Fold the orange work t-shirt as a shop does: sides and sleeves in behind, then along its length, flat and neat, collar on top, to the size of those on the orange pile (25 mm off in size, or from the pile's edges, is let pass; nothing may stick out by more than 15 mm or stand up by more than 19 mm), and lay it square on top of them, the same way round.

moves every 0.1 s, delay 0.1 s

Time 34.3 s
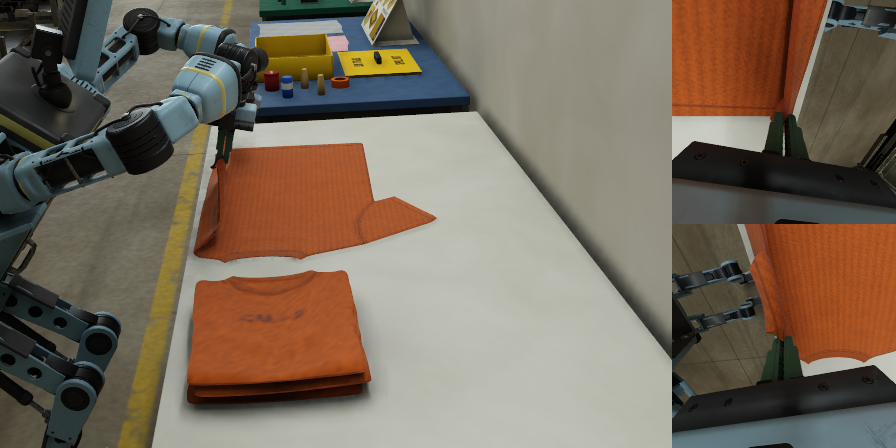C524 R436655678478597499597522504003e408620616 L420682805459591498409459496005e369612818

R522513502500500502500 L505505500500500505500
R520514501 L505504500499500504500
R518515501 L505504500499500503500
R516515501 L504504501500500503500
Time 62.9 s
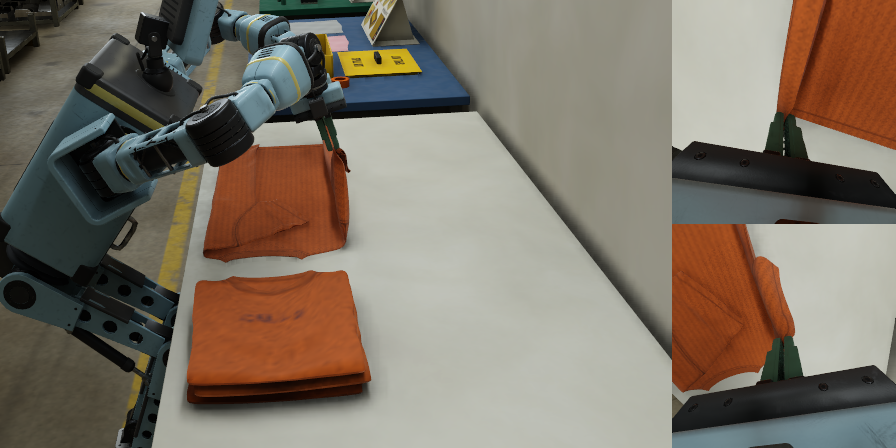C524 R495649678527596501596473504003e445617612 L487679809528596501404528496004e409613850

R514499494e501499502 L514499494 B487507500
R515500494e500498501 L515500494 B486507500
R515500493 L515500493 B485508500
R515500493 L515500492 B485508500
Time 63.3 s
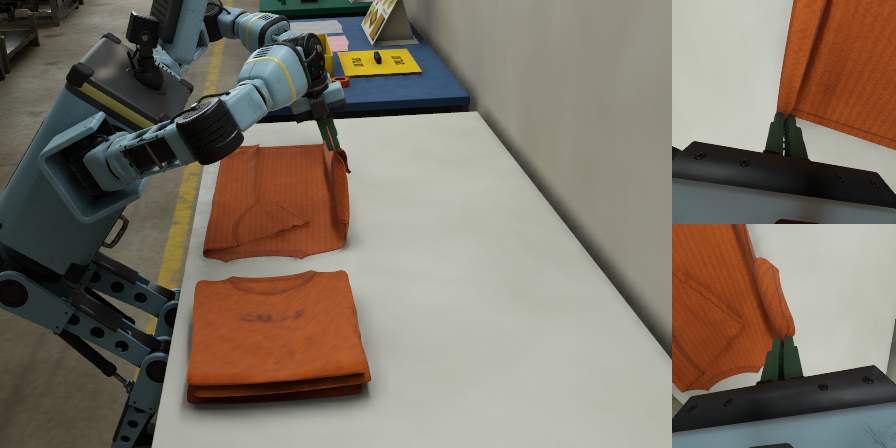C524 R495649679527596501596473504003e439617616 L488679809527596501404527496004e408611849

R515500494 L515500493 B485508500
R516500493 L516500493 B485508501
R516500493 L516500493 B485508500
R515500493 L516500493 B485508500
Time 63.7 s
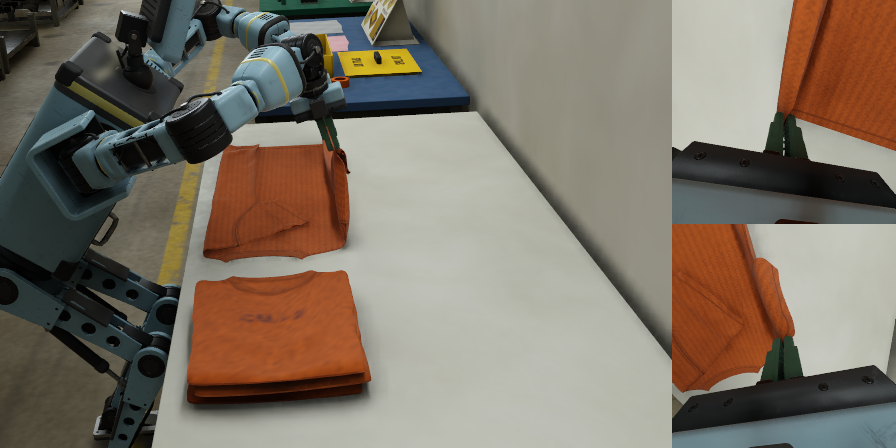C524 R495649679527596501596473504003e434618620 L487679809528596501404528496004e408610848

R516500493 L516500493 B484508500
R516500493 L516499493 B484508500
R515499493 L515500493 B485507500
R515500493 L515500493 B486507500
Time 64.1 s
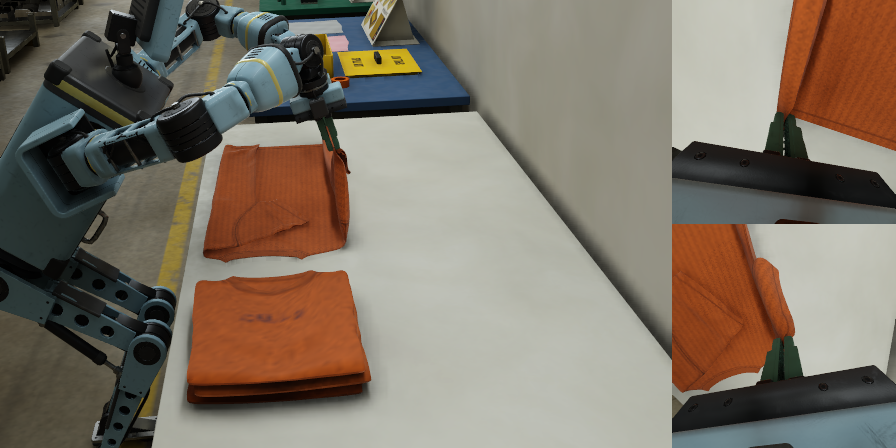C524 R495649679527596502596473504003e428619625 L487679809528596501404528496004e407609846

R515501493 L515501493 B486507500
R515500493 L515500493 B486508500
R514499494499500499500 L514500494 B486508501
R513499495 L513499494 B487507501
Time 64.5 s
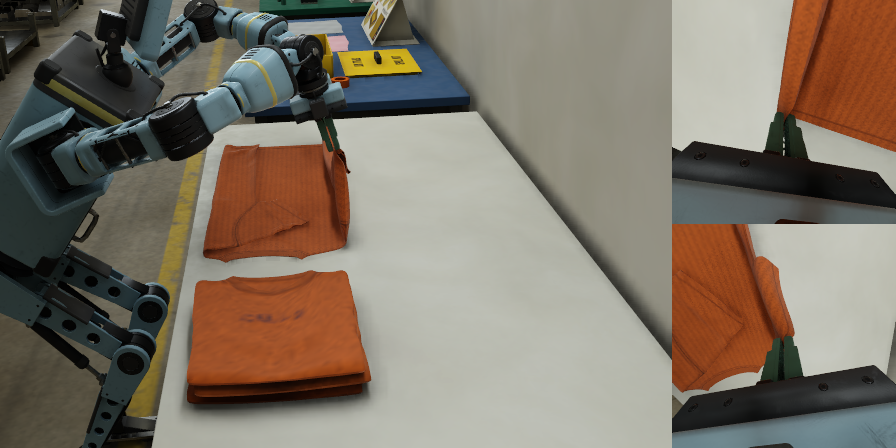C524 R495649678527596502596473504003e424620630 L487679809528596501404528496004e406610844

R513500495 L513500494 B487506500
R513500494e502499506 L513500494 B488506500
R511501494e503499506 L512500495 B489506500
R510500496e502497506 L510500496 B490505500
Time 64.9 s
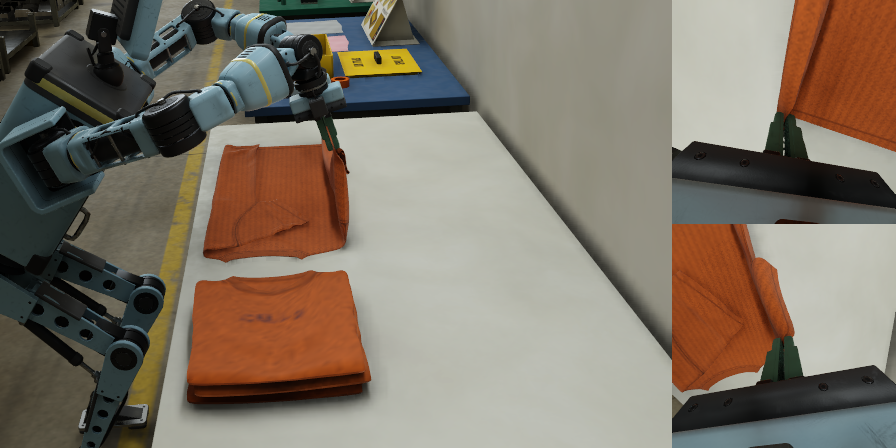C524 R495649679528596501596472505003e420620636 L487678809528596502404528496004e404611842

R510500496e502499506 L510500496e509509496 B490505500
R509500495 L509500495e508513499 B491505500
R508500496 L508500497e507515501 B492504500
R508500497 L508500498e507512499 B493503500
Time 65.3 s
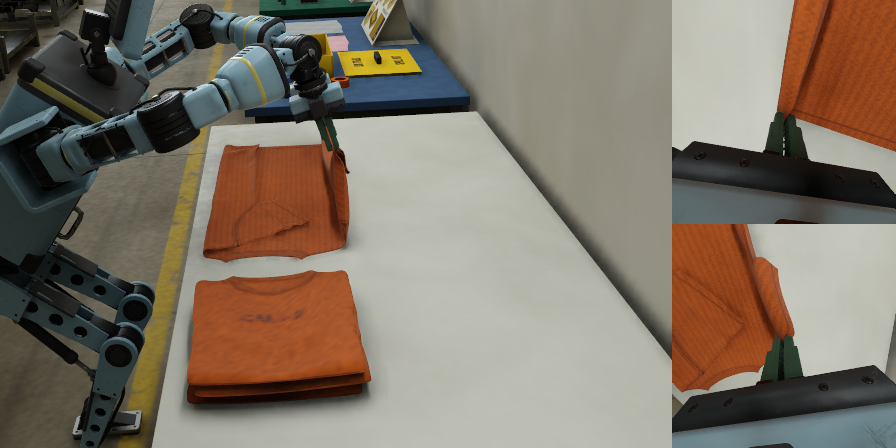C524 R494649679528596501596472505003e416619640 L487679809528596502404528496004e403615842

R507500497 L507501497e506511499 B494503500
R505500497 L505500496e504510500 B495503500
R504500499 L504500499e504509500 B496502500
R503500499 L503500499e503507500 B497502500
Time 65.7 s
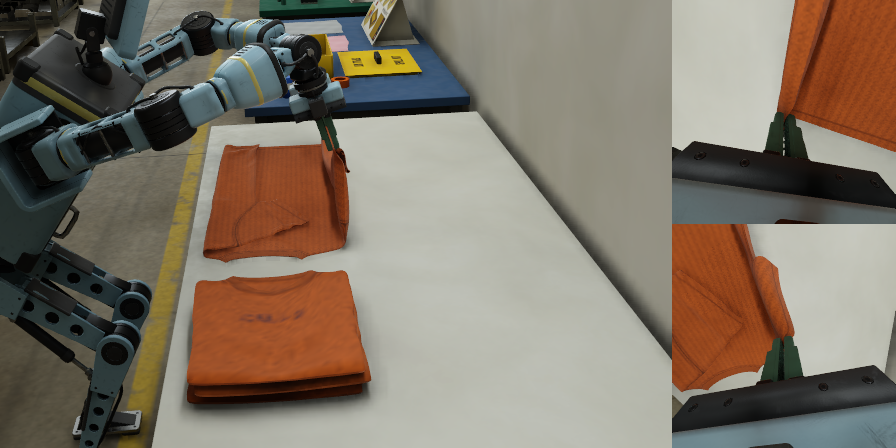C524 R494649678528596501596472505003e415619643 L487679809528596502404528496004e403619843

R502500499 L503499499e502505500 B498501500
R501500499
hold
hold
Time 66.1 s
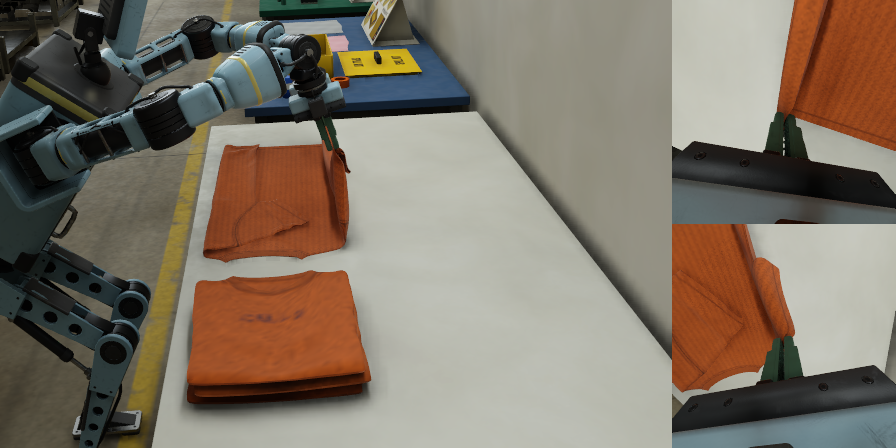C524 R494649679528596501596472505003e414620645 L487679809528596502404528496004e403622843

hold
hold
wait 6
R495501500500500499500 L499500500500500499500
R489501500500500498500 L497500500500500498500
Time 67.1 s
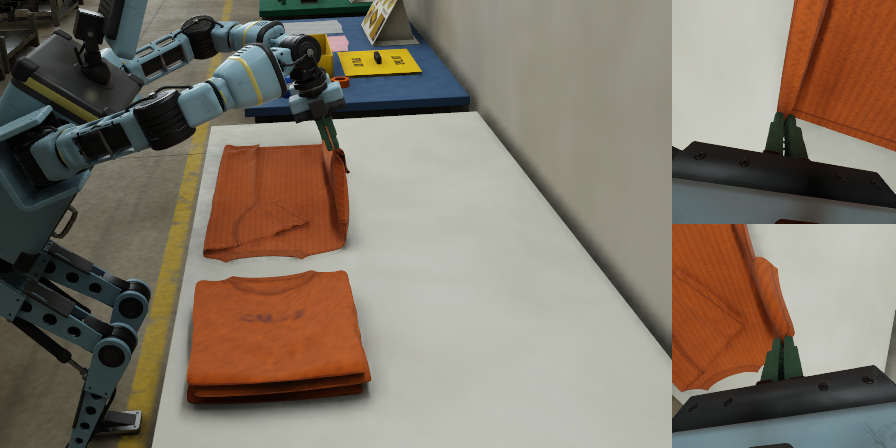C524 R494649679528596501596472505003e414620644 L487679809528596502404528496004e403622843

R485501499500500497500 L495500500500500497500
R484502499501500497500 L495500500500500497500
R483504499501500497500 L495500500500500497500
R482505499501500497500 L495500499500500496500
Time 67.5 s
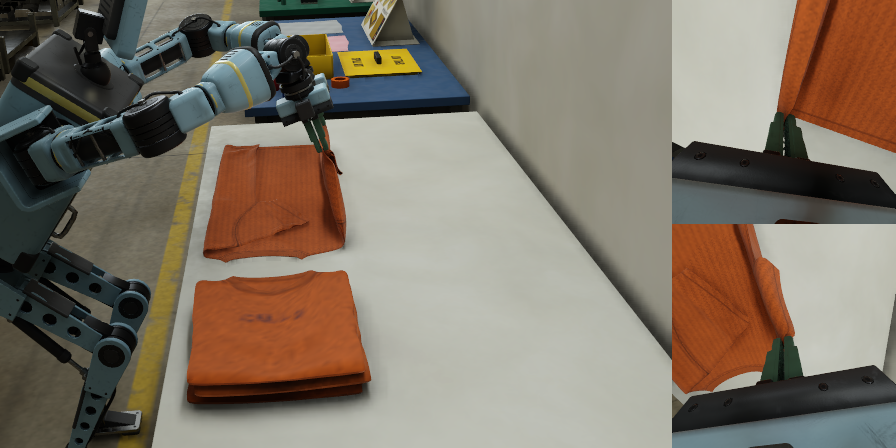C524 R488650678532595501595468504003e411620637 L485679809532595502405532496004e401621846

R480505499500500497500 L494501500500500496500
R479506499500500496500 L494501500500500496500
R479508499501500496500e486501479 L493502500500500496500
R479510499501500496500e486502480 L493502500500500495500
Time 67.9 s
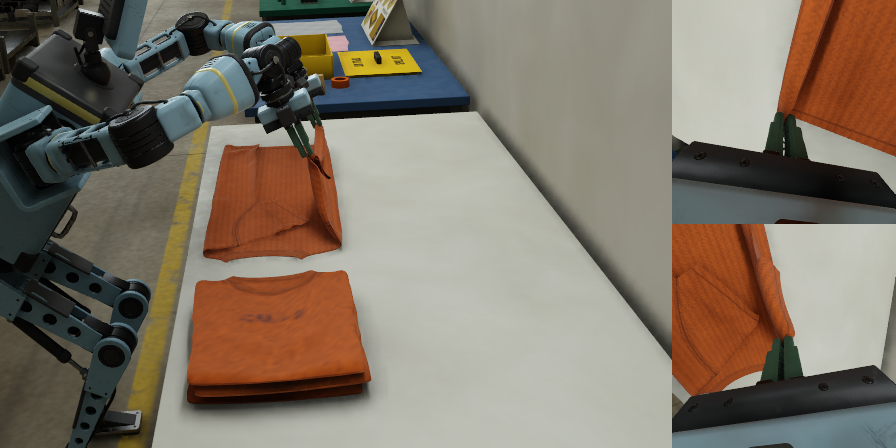C524 R479653678538592501592462504003e406622628 L483679809537593502407537496004e398620849

R477511499500500496500 L492502500501500495500
R477513499500500496500 L492503499501500495500
R476515498501500496500 L492504499500500495500
R476518498501500496500 L492505500500500495500
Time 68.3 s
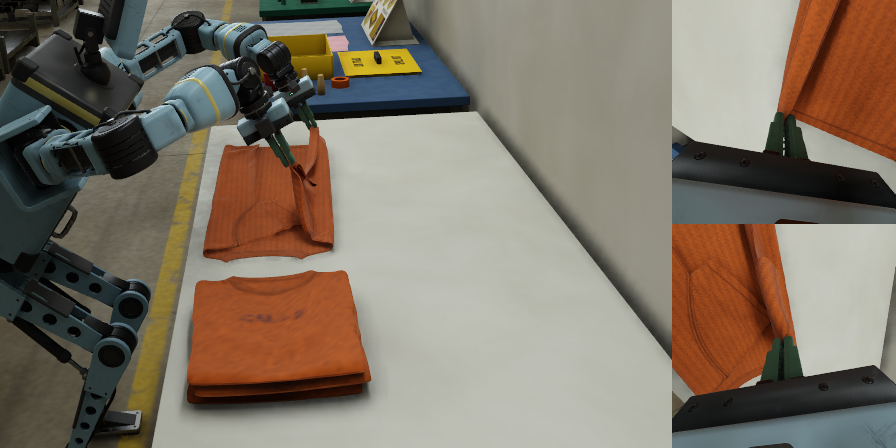C524 R470658678544590501590456504003e400624619 L479680809544590502410544496004e395620853

R478520499501500496500 L492506500500500495500
R480521499500500496500 L493506499500500495500
R484521499500500497500 L494506500501500495500
R487520499500500497500 L494506500501500495500
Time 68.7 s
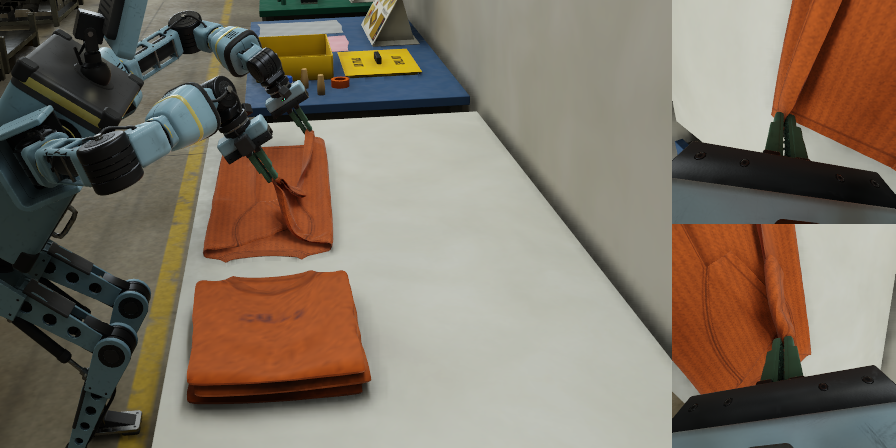C524 R460667678550587502587450504003e394629612 L476683809551586502414551496004e392621857

R490520500501500497500 L495506499500500496500
R492519500501500497500e494506494 L496505499500500497500
R494518500500500498500 L496506500500500497500
R495517500500499498500 L497506501500500497500
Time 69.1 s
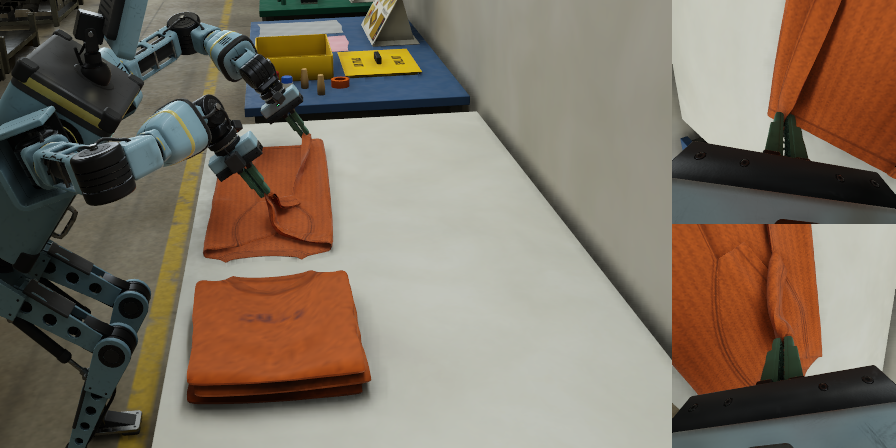C524 R456675678554584502584446503003e391633609 L474685808555583502417555497004e390622859

R496516500500499498500 L497505500500500497500
R497515500500500498500 L498505500500500497500
R498513500 L498504500500500497500
R499511500500500499500 L499504500
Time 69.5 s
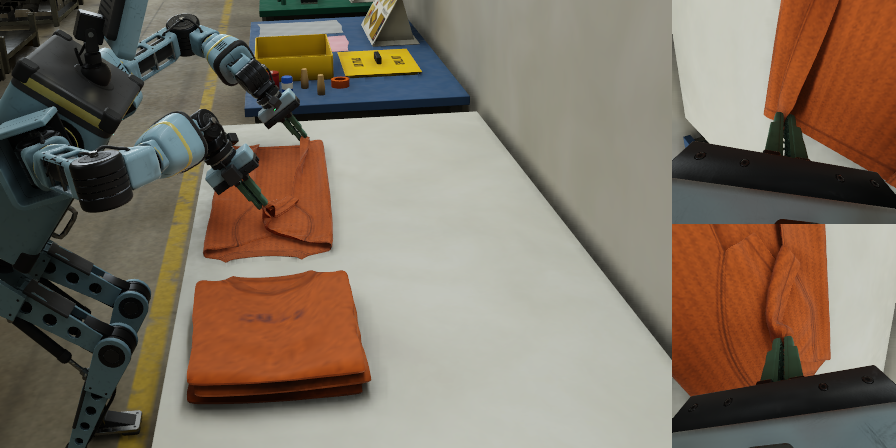C524 R455682678556583502582444504003e390636608 L473687808559581502419559496004e389623861

R499506500 L499502500500500499500
hold
L500500500
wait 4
R500502500500500499500
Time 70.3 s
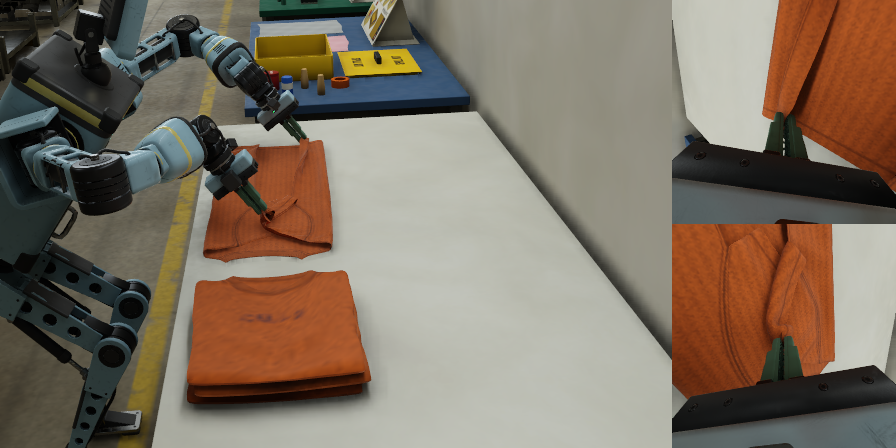C524 R455684678557582502582443504003e390638607 L473688808560580502420560496004e388624861

R499504500500500498500 L500501500501500499500
R498505500501500497500 L500501500501500498500
R497505500501500497500 L499501500500500498500
R498505500500500497500 L499501500500499498500
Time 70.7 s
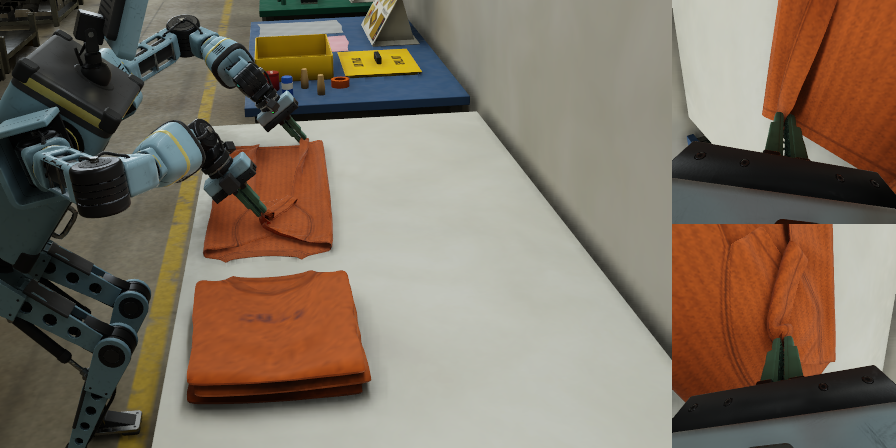C524 R454685678560580503580440503003e389639607 L473688808561579503421561497004e388624861

R498504500500500498509 L500502500500500498510
R499503500 L500501500500500499509
hold
hold
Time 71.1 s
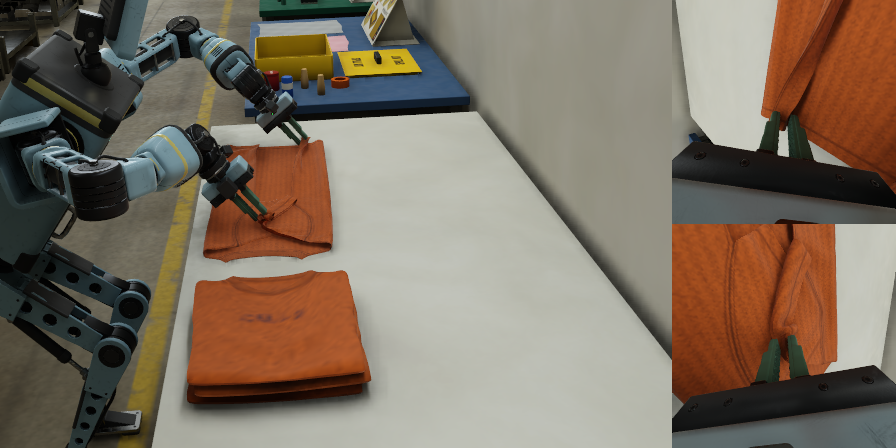C524 R453687678561579503579439503012e389640606 L472689808563578503422563496013e388625862

hold
hold
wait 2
R493500499500500501503 L494500500500500501503
R487500499500500502507 L488500499500500502507
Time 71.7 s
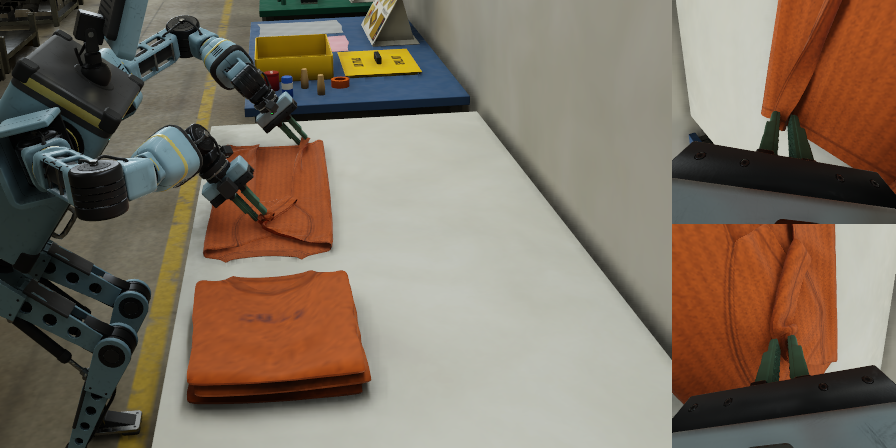C524 R454687678561579503579439503012e389640606 L472689808563578503422563496013e388625862

R484499498499500503500 L484500499500500504500
R484499498499500505504 L484499499500500505504
R484498499499500507500e497493499 L484497500499500507500e497497500
R485495499499500509504 L485496499499500509504e496496502
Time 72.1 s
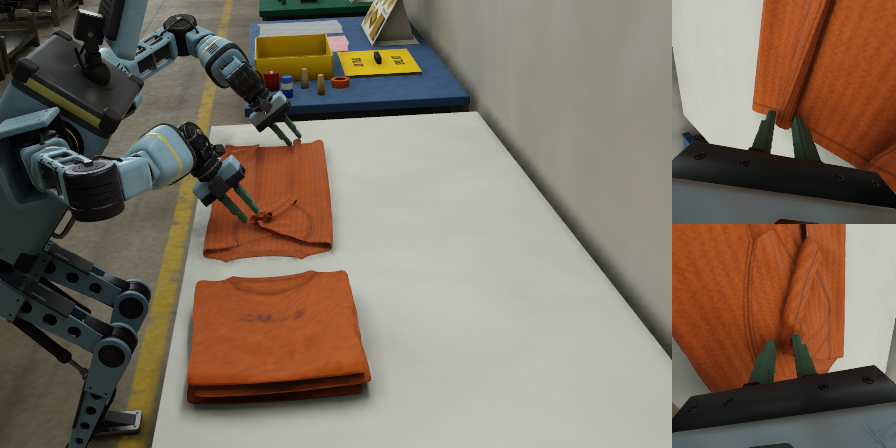C524 R447687677558582502582442504023e387640605 L466689808559581503419559496024e386624863

R489492499499500510500 L489493499499500509500
R493491499500500511500 L494491499499500509500
R497491500500500511500 L497491500500501510500
R499489501499500510505 L499490500500501510505
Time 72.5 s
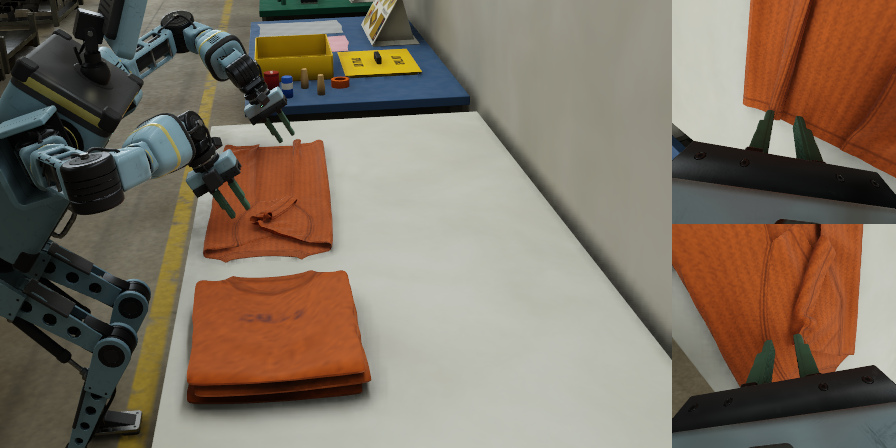C524 R442684677545589502589455504027e387636605 L461686808548588502412548496028e385621863

R501489501499500509500 L500489500500500509500
R503489500499500508500 L501488500499500508500
R504490500499500507500 L501489500499500506500
R504491500499500505500 L502491500500500505500
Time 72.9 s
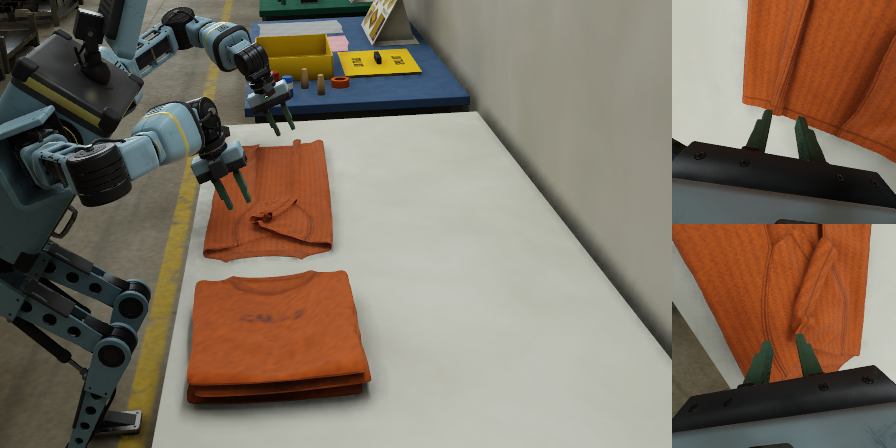C524 R442679677532595502594468504032e390633608 L461681808535594501407535496033e387618860

R503494501500500503500
L500499500500500501500
hold
hold
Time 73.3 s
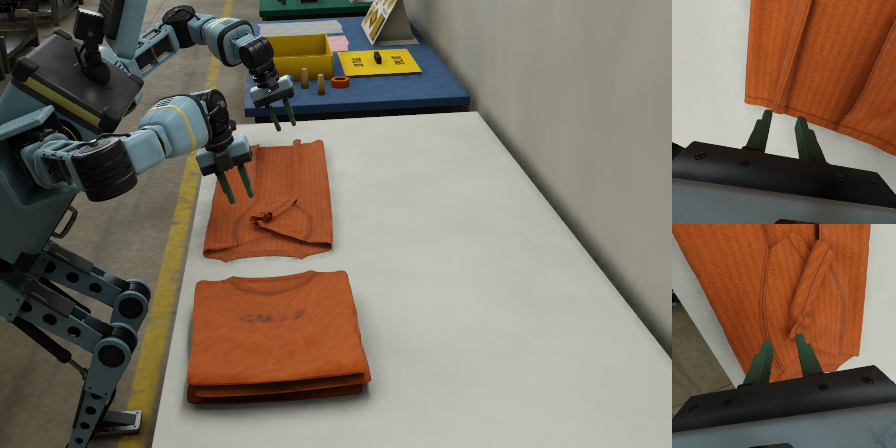C524 R444677678527596502596473504032e392631610 L462679808531595501405531496033e388617858

R504500501501507501506 L504500500500500500497
R508499502502514502511 L508500500500500501500
R510498504503517503500 L510500501
R509498504503517503505 L510500501500500501495
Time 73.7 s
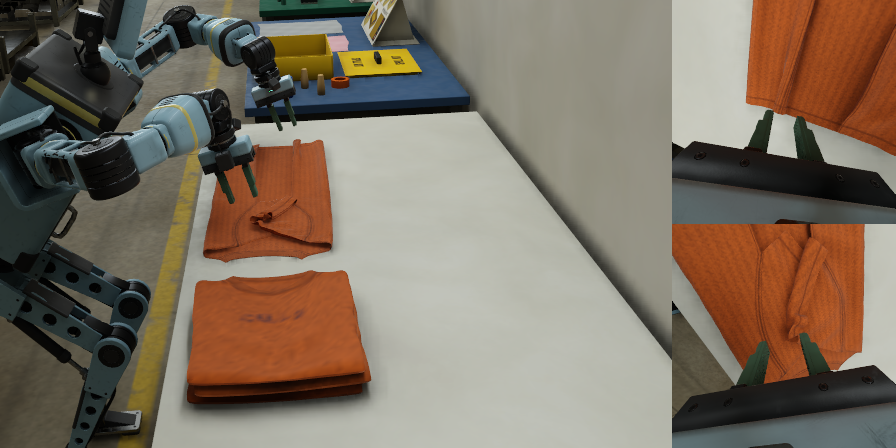C524 R445676678526597500596474494043e393631611 L463679808530595501405530496030e389617858

R509499503503516503500e508493510 L509500500500500501500
R509499503503516503504e507493509 L508500501500500501497
R509499504503517503500 L508501501500500501500
R509500503503517503505 L508501501500500501497
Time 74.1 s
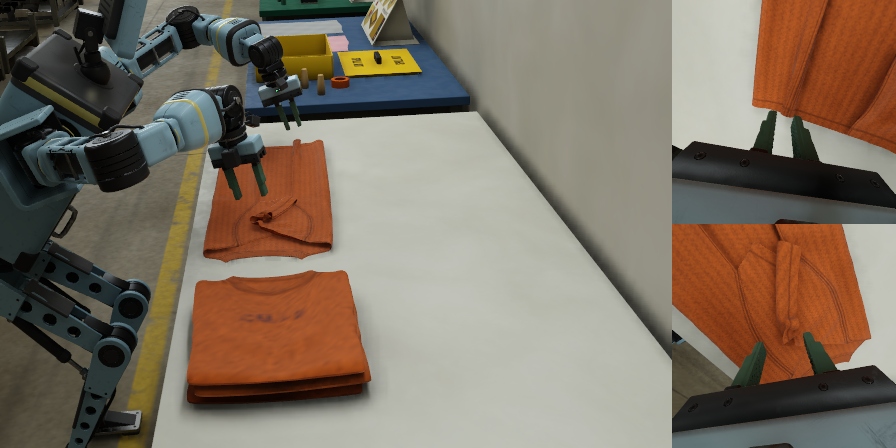C524 R449676679522598499593479470052e397629615 L467679808529596501404529496022e391617855

R509500503503516503500 L508500500500500501500
R509500503503516503505 L507500500500500501497
R509500504503516503500 L506501500500500501500
R509500504503517503505 L506501501499500501497
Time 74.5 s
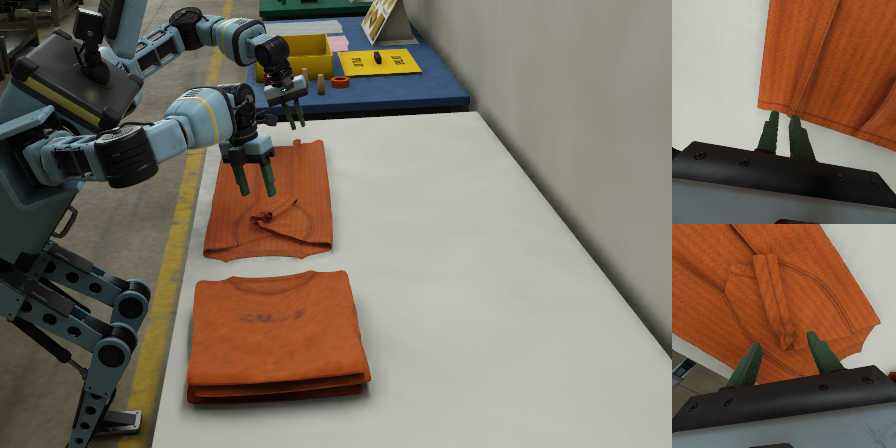C524 R453676681517599499583485447062e400629619 L470679808527596501404527496016e394618853

R508500503503517503500 L505501501499500501500
R508500503503516503504 L505501501500500501497
R509500503503516502500 L505501501
R509501504502517502503e505496508 L504500501500500501500
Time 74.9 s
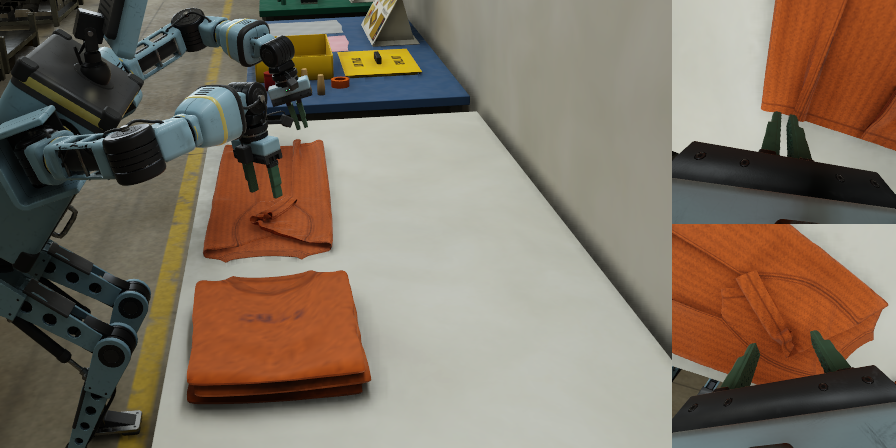C524 R457675682512599499568491427071e403629622 L473680809525597501403525496010e395618851

R509501503502517502500 L503501501
R510500504501517502504 L504501501
R510502503501517502500 L504503500
R511502504501517501503 L503503500500500500503
